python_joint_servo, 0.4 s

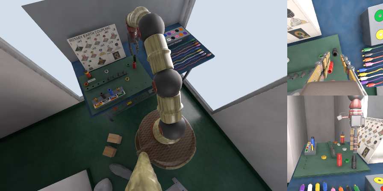R joints 11 41 17 63 0 59 0, 761 -144 994, 0 0 -100, -19 -98 0, 40. Torso joints 268. Camera 34 160 1737, 36 -20 -91, -48 -88 0
arm.servo_j([0.198, 0.721, 0.290, 1.094, 0.004, 1.026, -0.008])
arm.gripper.move(0.040)
torso.move(0.268)

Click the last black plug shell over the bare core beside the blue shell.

arm.servo_j([0.196, 0.719, 0.294, 1.098, 0.003, 1.017, -0.006])
